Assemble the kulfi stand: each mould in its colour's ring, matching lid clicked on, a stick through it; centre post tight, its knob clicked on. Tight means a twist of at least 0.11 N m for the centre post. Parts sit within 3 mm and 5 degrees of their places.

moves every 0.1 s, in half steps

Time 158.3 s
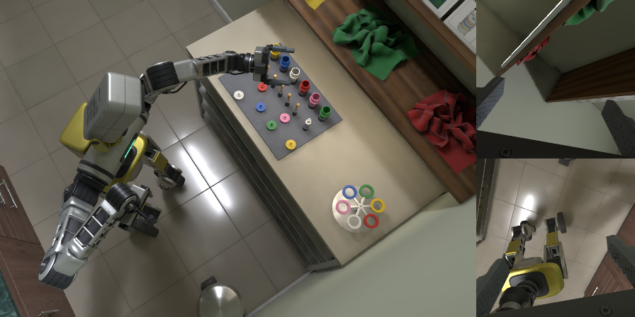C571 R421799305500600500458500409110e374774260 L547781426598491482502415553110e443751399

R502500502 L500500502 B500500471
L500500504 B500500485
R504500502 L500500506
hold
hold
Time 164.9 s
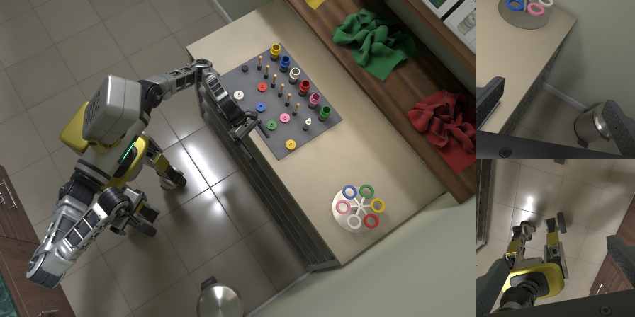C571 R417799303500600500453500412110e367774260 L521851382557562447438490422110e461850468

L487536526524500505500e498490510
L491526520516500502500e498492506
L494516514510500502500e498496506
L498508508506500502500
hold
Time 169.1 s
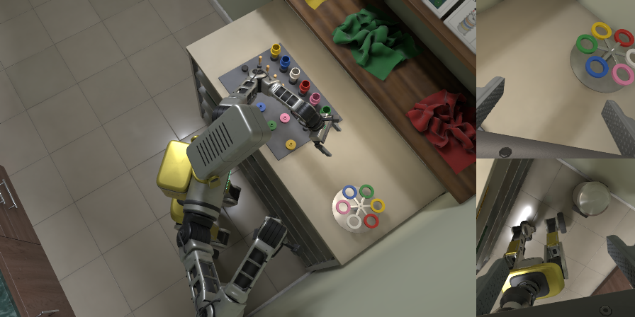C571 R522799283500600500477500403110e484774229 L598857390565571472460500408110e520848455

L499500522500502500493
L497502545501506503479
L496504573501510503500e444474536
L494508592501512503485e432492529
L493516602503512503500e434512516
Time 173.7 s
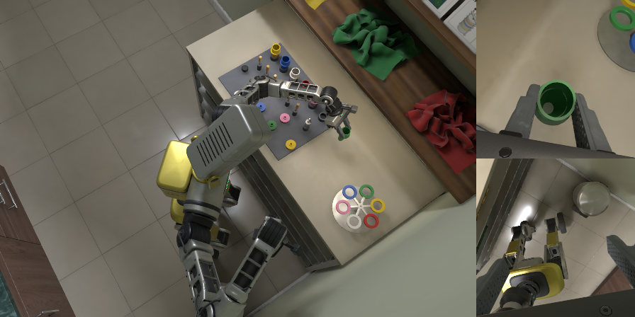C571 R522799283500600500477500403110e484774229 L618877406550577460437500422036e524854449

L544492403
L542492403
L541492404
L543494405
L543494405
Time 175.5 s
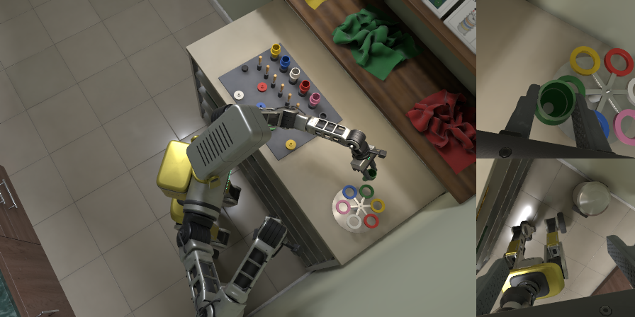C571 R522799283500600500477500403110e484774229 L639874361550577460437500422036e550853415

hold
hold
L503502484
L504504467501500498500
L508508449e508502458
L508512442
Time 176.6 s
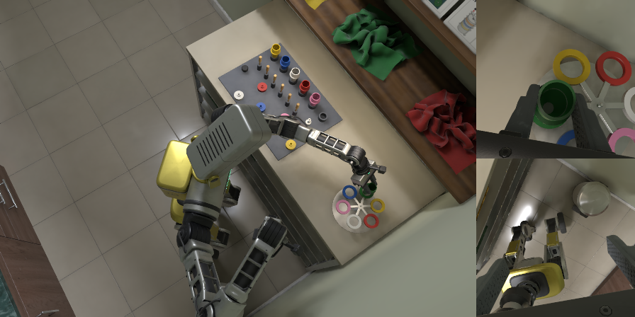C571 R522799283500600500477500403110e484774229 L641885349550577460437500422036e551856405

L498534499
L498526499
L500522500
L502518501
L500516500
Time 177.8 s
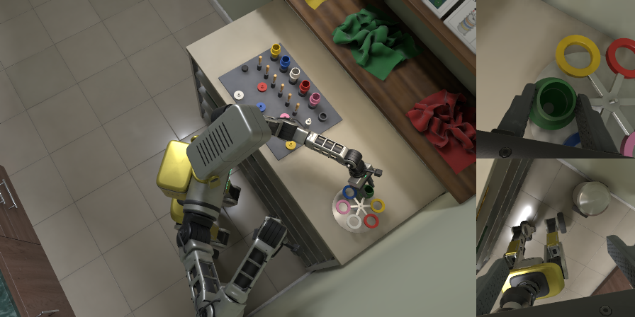C571 R522799283500600500477500403110e484774229 L641894348550576460437500422051e550858404

hold
hold
L497490503
L492474507
L485464519501498503500
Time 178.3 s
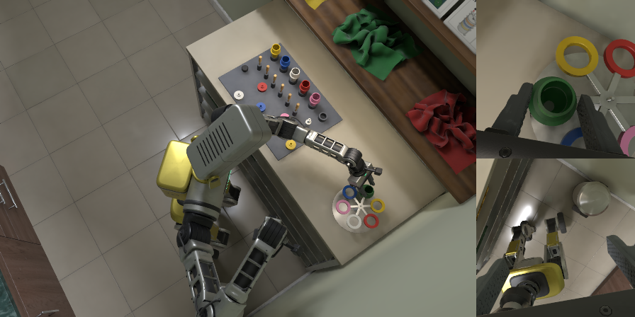C571 R522799283500600500477500403110e484774229 L640890350550576460438500422051e549858406

L476460533503498503500
L469462554507500508500
L461466577511500514500
L455468590513498519503e491488555
L453470595516498523500
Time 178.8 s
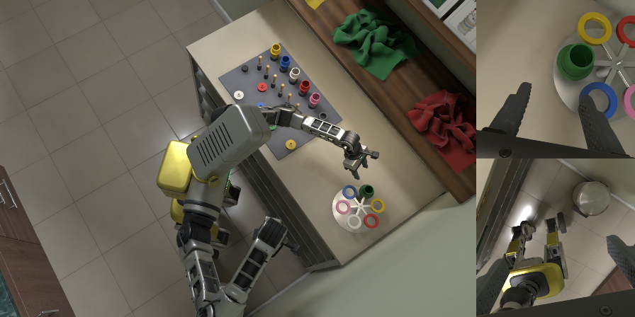C571 R522799283500600500477500403110e484774229 L629881368542585468439500421054e547856419

L452474597513498519500
L454476598510498511500
L451486599506498507500
L454492598
L454498598e443496573
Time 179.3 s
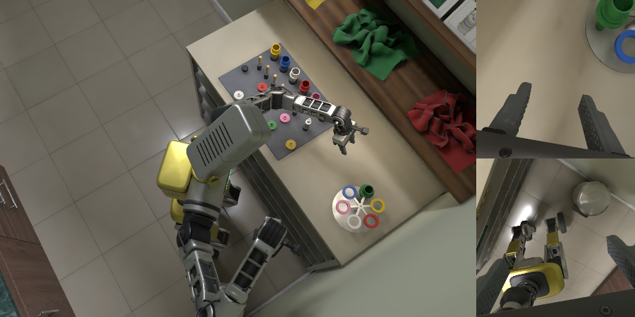C571 R522799283500600500477500403110e484774229 L617876394536590474440501420054e539853437

L454500598500498500500
L454502598499498502503
L454502598499498502500
L454502598
L454502598500498500500e429464556
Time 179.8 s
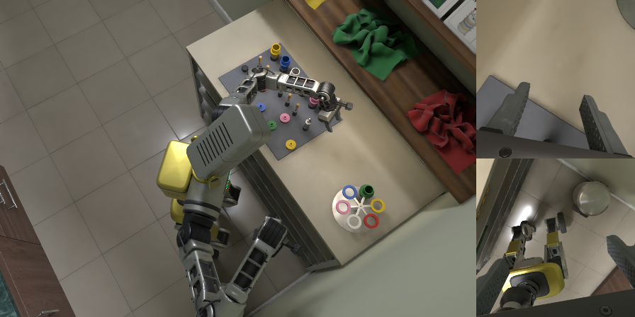C571 R522799283500600500477500403110e484774229 L604876420536589474442500419057e520847456

L456504597e429482540
L455508594499498497500e428504524
L457512595494498493500e426528508
L457514595492498490500
L457518595489496486500
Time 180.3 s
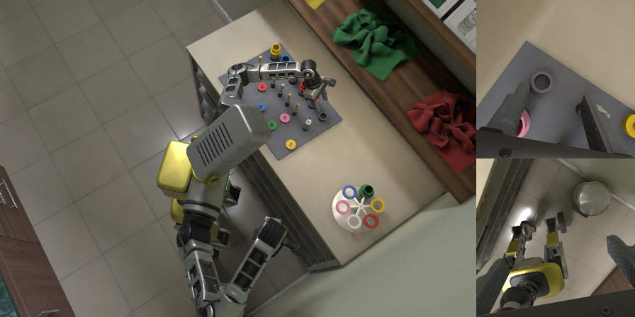C571 R522799283500600500477500403110e484774229 L592878445543585470443500418057e501849461

L457522595488496483500
L462522584490498484500
L470520567492498488500
L479514546495498491500
L488508526
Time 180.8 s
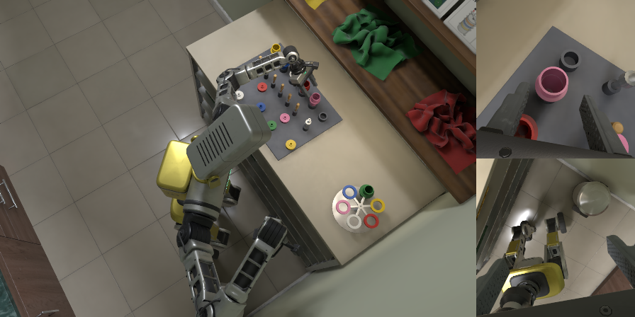C571 R522799283500600500477500403110e484774229 L584882463554577465444501417057e489857458

L495506511498500499500
hold
hold
hold
hold
L510512493
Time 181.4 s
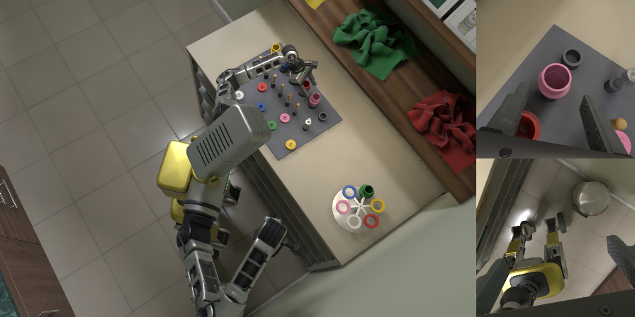C571 R522799283500600500477500403110e484774229 L584883464554577464444500417057e489858457

L522526486
L529538480
L531540481
L524534485
L516522490
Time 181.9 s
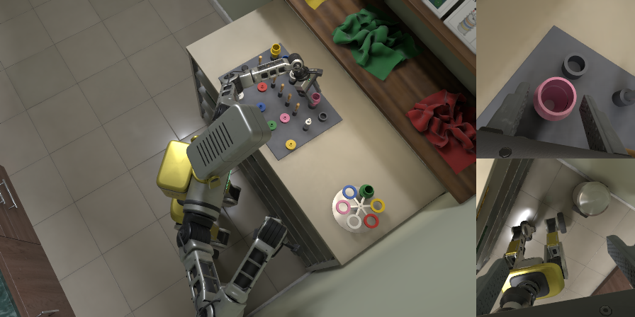C571 R522799283500600500477500403110e484774229 L591892459553577464444500417057e493859456

L507512494
hold
L500500500
L500500500500500500469
hold
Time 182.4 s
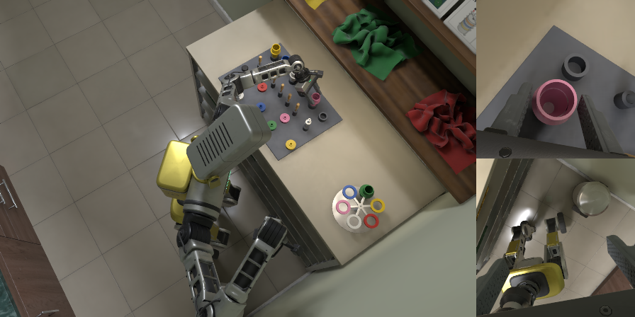C571 R522799283500600500477500403110e484774229 L591893459553577464444500417039e494860456

hold
hold
L500496500
L500480500
L501460498
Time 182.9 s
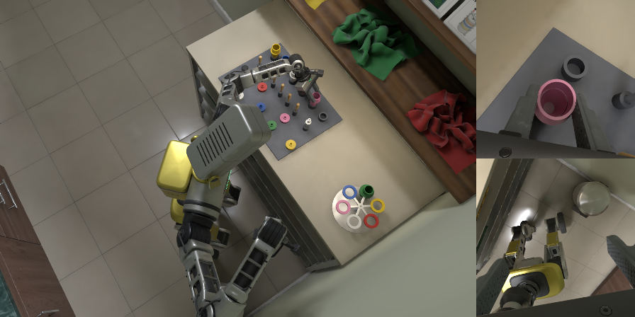C571 R522799283500600500477500403110e484774229 L591890459554577464444500417037e494859456

L501442487
L503434473e506490507
L510448443500502500500
L517470413500506500500
L518482396498508499500
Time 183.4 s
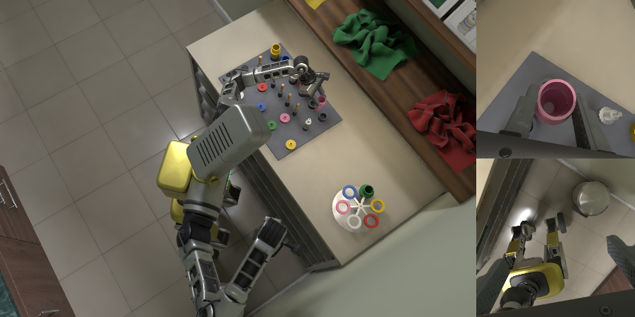C571 R522799283500600500477500403110e484774229 L594878444552577463442500418037e496857458

L517486394498508499500
L518488392500508500500
L518488392500508500500
L520486393498508499500e544500489
L520486393498508499500e549504483
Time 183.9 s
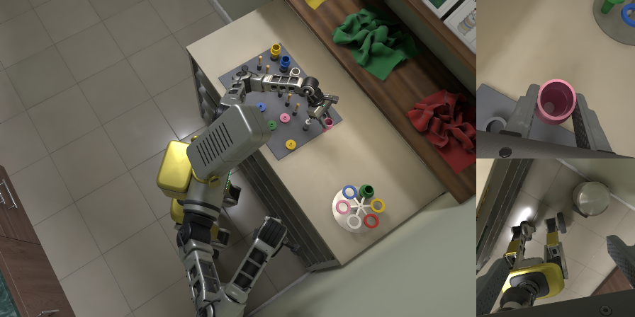C571 R522799283500600500477500403110e484774229 L599874415550577459437500423037e505856457

L518488392498506499500e554506478
L518488392500506500500e560510470
L518488392500508500500
L520488393498508499500
L520488393498508499500
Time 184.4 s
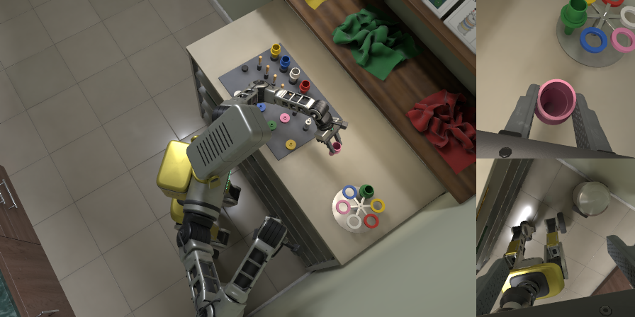C571 R522799283500600500477500403110e484774229 L604872386547577456432500427037e521858448

L517488394500508500500
L517488394500508500500
L518490392498508499500e555514422
L518492392499508497500e550512417
L518494396501506498500e547506420
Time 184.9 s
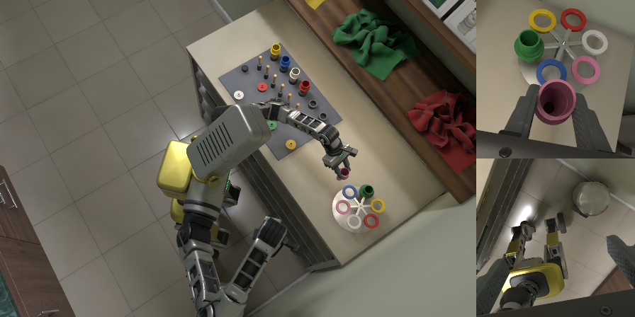C571 R522799283500600500477500403110e484774229 L610869357544577453426500432037e538862428

L516496411500504500500
L512496429
L507498455498502499500
L504500476
L502500490
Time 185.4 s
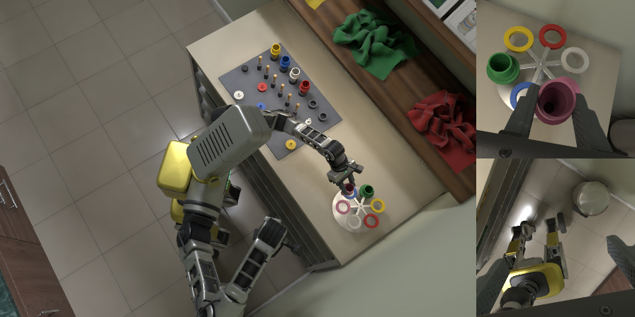C571 R522799283500600500477500403110e484774229 L612869343543576452425500434037e545861416

hold
hold
L501508487
L503518469
L504528451
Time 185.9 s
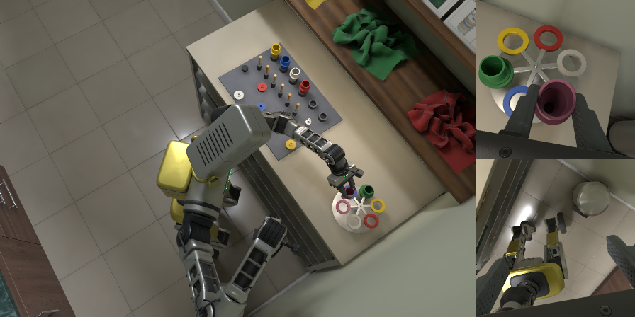C571 R522799283500600500477500403110e484774229 L613871339543576452425500434037e545862413

L505534445502502501500
L504540458
L503542475
L500550489
L501552498
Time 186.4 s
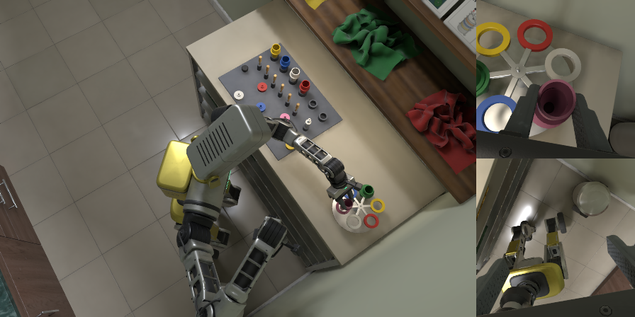C571 R522799283500600500477500403110e484774229 L614883331542577452425500434037e544864407

L500548500
L500536500
L500528500
L499522502
L500520500
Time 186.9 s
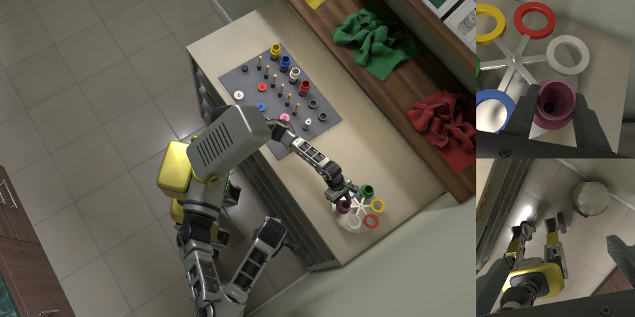C571 R522799283500600500477500403110e484774229 L614892331542577452425500434037e542867407

L500518500
L500510500
hold
hold
L500500500500500500514
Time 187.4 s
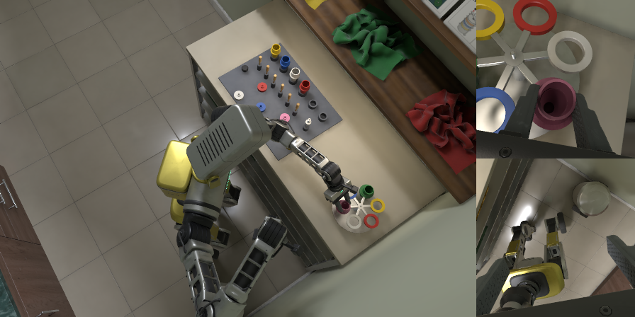C571 R522799283500600500477500403110e484774229 L614894331542577452425500434037e541868407

hold
hold
hold
L499496502
L495482506e497502503
L489466515
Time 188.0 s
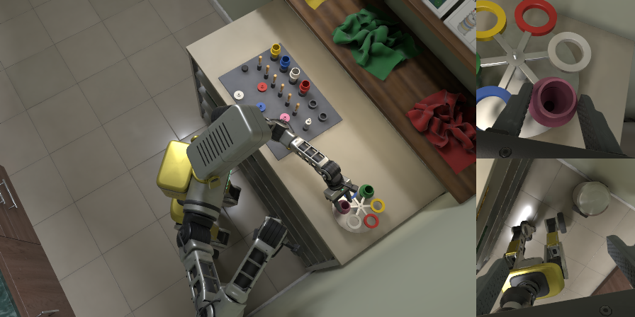C571 R522799283500600500477500403110e484774229 L613891332542577452425500434051e541868408

L484458530501498503500
L482456549505498504500
L478454573507498508500
L474456591511498509503
L472458601512496512500
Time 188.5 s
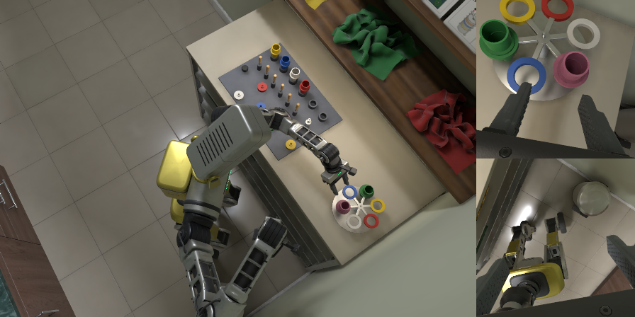C571 R522799283500600500477500403110e484774229 L607879350539582458426500433054e540864419

L471462603514496513500
L470466605512498512500e485474561
L471472608510498511500e477476564
L471478608507496508500e466476570
L473484608505496504500e455476576
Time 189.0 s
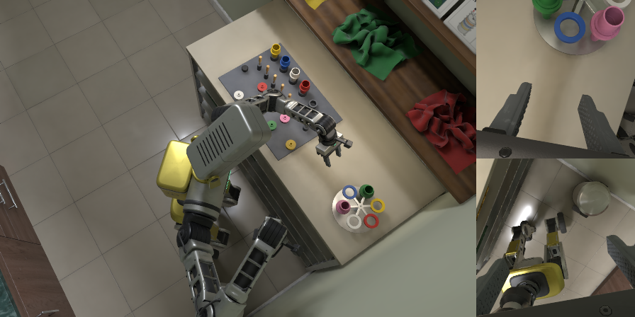C571 R522799283500600500477500403110e484774229 L599871378533588466428500430054e535857437

L473488608502496501500e442474579
L472494610500496500503e432472579
L470498609e423468573
L471500608500498500500e421468563
L472500606498496499500e421478548
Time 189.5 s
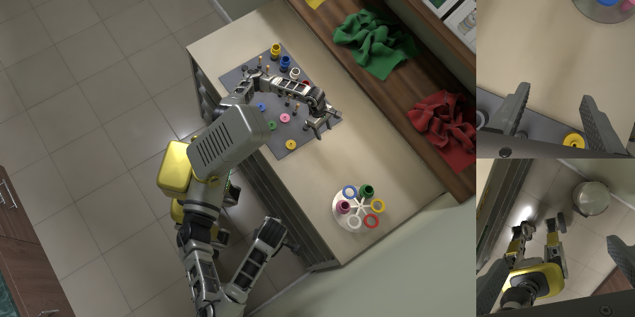C571 R522799283500600500477500403110e484774229 L591869407535588467430500428057e516850457

L474500607498496499500e428496529
L473502608500496500500e435512512
L472504610500496500500e445522501
L472508610500496500500
L473514608498494499500
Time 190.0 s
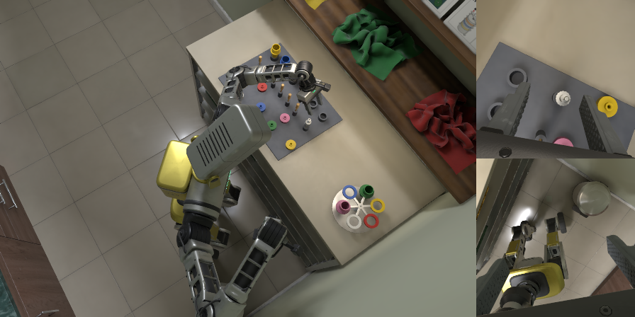C571 R522799283500600500477500403110e484774229 L583870436537587467433500426057e499852460

L474520607495494496500
L475524605491496491500
L475528603490496489500
L475532603489496486500
L476536601487496485500
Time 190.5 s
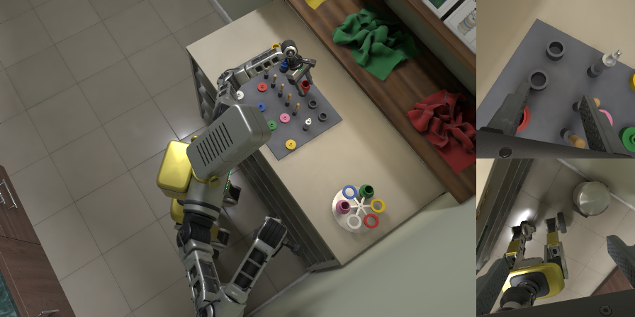C571 R522799283500600500477500403110e484774229 L576876464547579461436500423057e490858457

L479538596487496485500
L481534581490496489500
L485528561493498490500
L492518538496498494500
L495508520497498497500
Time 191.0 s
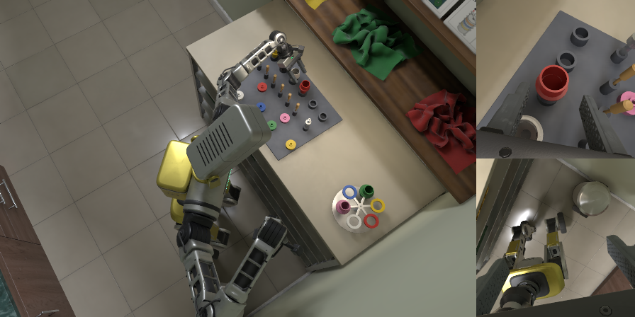C571 R522799283500600500477500403110e484774229 L572883481555571456437500422057e490858457

L499504508
hold
hold
hold
hold
L510512492
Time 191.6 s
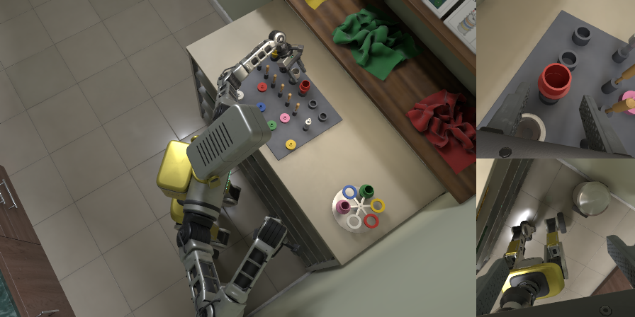C571 R522799283500600500477500403110e484774229 L572883482555571456438500422057e490858457

L521526483
L528536477e517516488
L531538475e519518487
L525532478e516514490
L517522486
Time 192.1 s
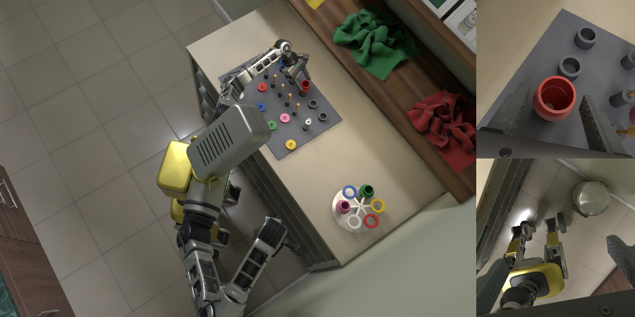C571 R522799283500600500477500403110e484774229 L579892476555571456437500422057e494861454

L508510493500500500500
hold
hold
L500500500500500500469
hold
hold
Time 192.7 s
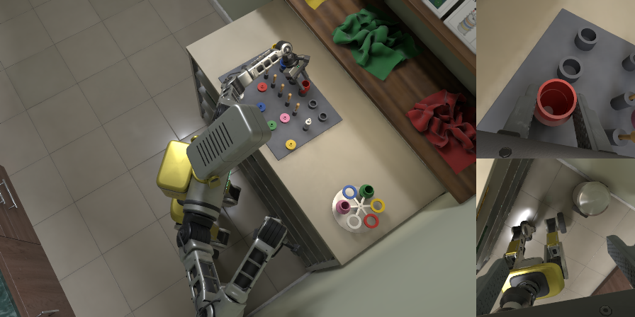C571 R522799283500600500477500403110e484774229 L580893475555571456437500422036e494862454

hold
L500490500
L500470500
L502448495
L508432482
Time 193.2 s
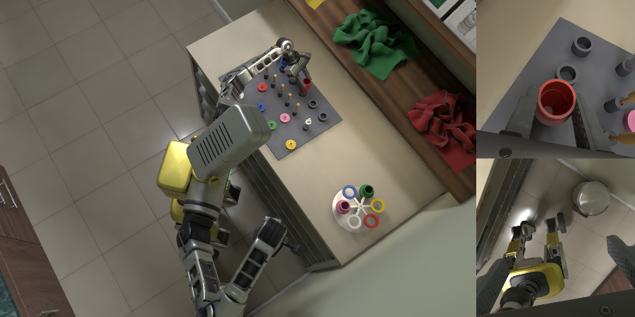C571 R522799283500600500477500403110e484774229 L580885474555571456438500422036e494860455

L517438457
L528460427500502500500
L538480405e511518485
L542486398498502499500e516520483
L541486395498502499500e520516485
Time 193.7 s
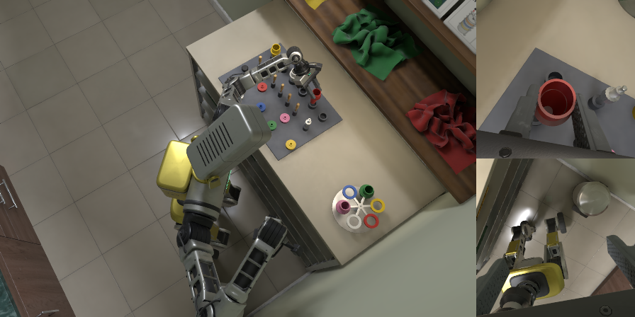C571 R522799283500600500477500403110e484774229 L589877453554571455437500423036e496862454

L541486395e524510487
L541488395500502500500e529506489
L541488395e535504490
L542486396498502499500e541504488
L542486396499502497500e547502484
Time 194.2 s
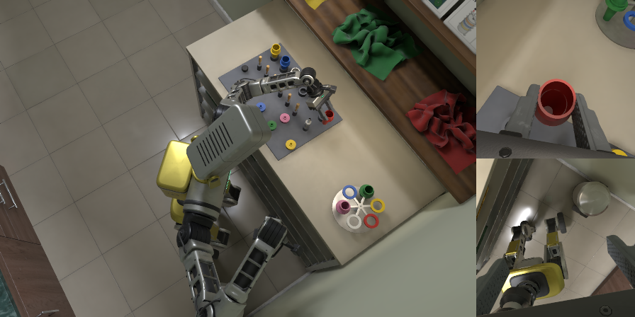C571 R522799283500600500477500403110e484774229 L601873424553571454435500424036e504864451

L542486398e553500480
L540488397500502500500e560500474
L542488396e563502467
L542488396498502499500e565504457
L542486398e567504449
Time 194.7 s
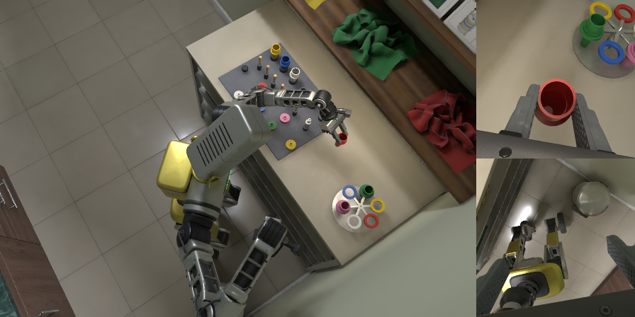C571 R522799283500600500477500403110e484774229 L612870397553571453434500425036e520864443

L542488398500502500500e566504442
L542488396500502500500e566500436
L542488396500502500500e562496431
L542488396e557494427
L542490396501504498500e554490424
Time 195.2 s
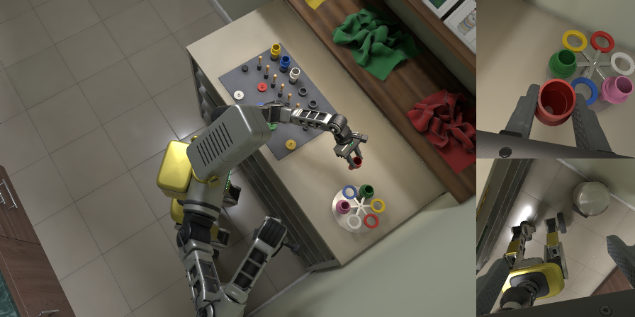C571 R522799283500600500477500403110e484774229 L624867369552571453433500426036e538863426

L541494395e549486421
L541498395e543482419
L542502396498500499500e540478417
L542506396e536474415
L539508404500502500500e529472421
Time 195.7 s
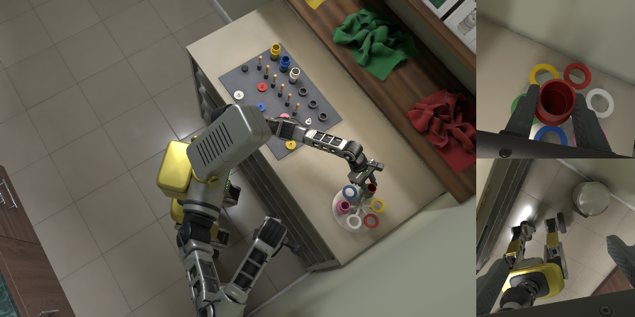C571 R522799283500600500477500403110e484774229 L635867341551571451431500427036e550858404

L533508416
L525508439
L516508464
L507506484
hold
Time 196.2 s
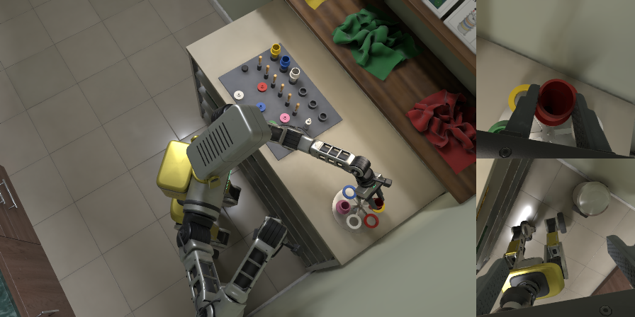C571 R522799283500600500477500403110e484774229 L640868329551571451431500428036e554852392

hold
hold
L504510486
L508520468
L511528450
L511534446
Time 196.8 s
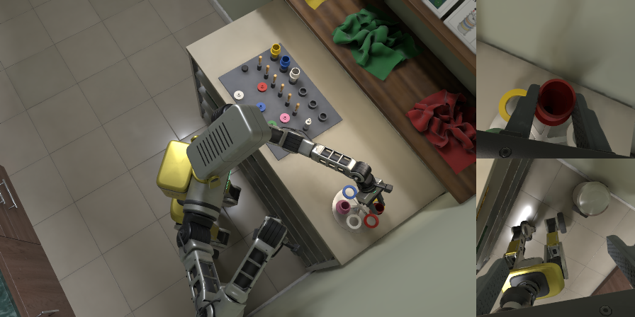C571 R522799283500600500477500403110e484774229 L641872323551571451431500428036e554850387

L508540458
L504544476
L502550490
L499556497
L500548500
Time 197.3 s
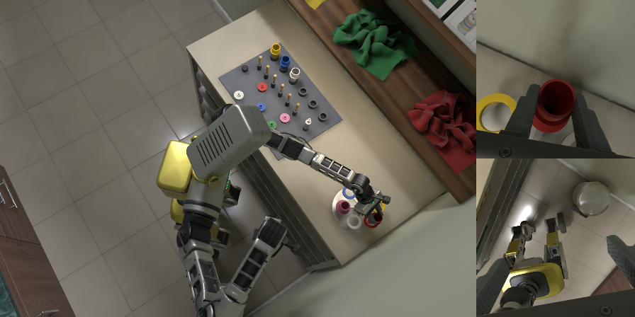C571 R522799283500600500477500403110e484774229 L643884317551571451431500428036e553850381

L500538500
L500528500
L500522500
L500520500
L500518500
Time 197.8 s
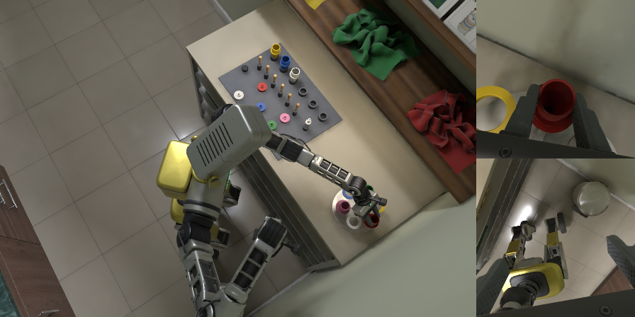C571 R522799283500600500477500403110e484774229 L643892316551571451431500428036e552851379

hold
L500502500
hold
hold
L500502500500500500515
hold
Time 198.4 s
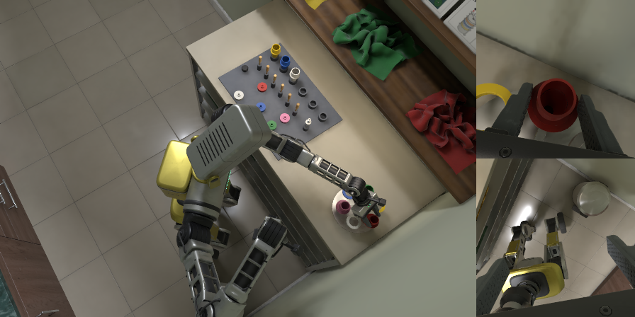C571 R522799283500600500477500403110e484774229 L643894317551571451431500428051e552851379

hold
hold
L497490503
L490474508
L482464525502498501500e492526532
L476460544504494506500e491528540
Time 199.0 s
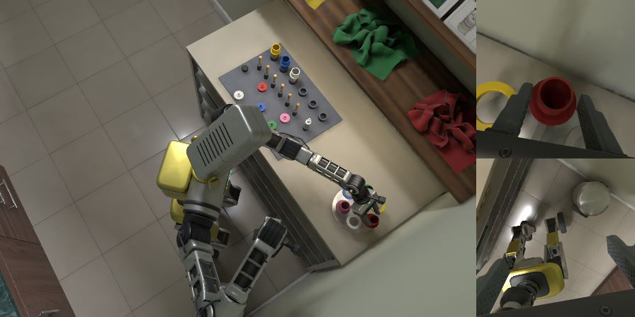C571 R522799283500600500477500403110e484774229 L640889319551571452431500427051e551854383

L469464565507490510500
L461470586509488513500
L455480600510486516500
L455488605507486514500
L455494605504482511503
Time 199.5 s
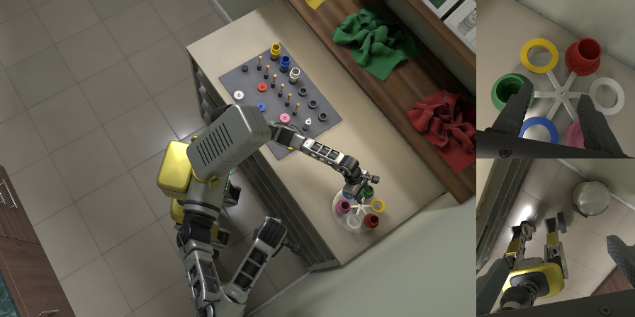C571 R522799283500600500477500403110e484774229 L630882341548579463440498420051e547862401

L454498607503476508500e464528569
L454500607503474508500e460528565
L454502607501476507500e459522567
L456504607501478507500e455516570
L456502607501480507500e453510571
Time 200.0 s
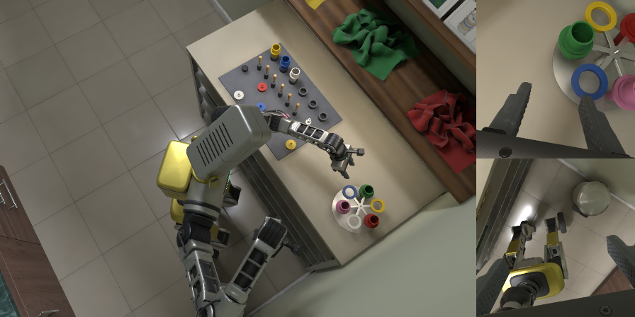C571 R522799283500600500477500403110e484774229 L617881370550583474459497409054e536868419

L454502607502480505500e451506570
L454502607502480505500e447502568
L454502607501480507500e444498565
L454502607499480506500e442494561
L453504608502480505500e439492558
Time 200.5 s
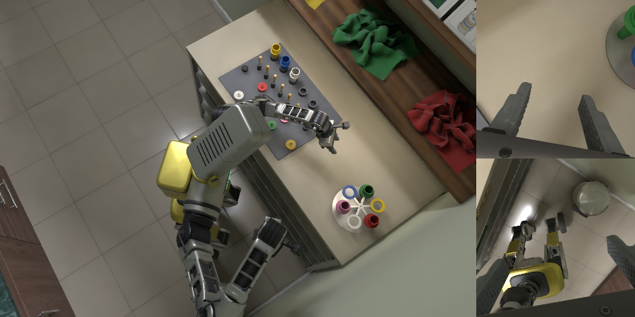C571 R522799283500600500477500403110e484774229 L605882398550585484476496403054e521868437

L453502608502480505500e437490553
L454502607501480507503
L454502607501480507500
L454502607502480505500
L454502607502480505500e438496520
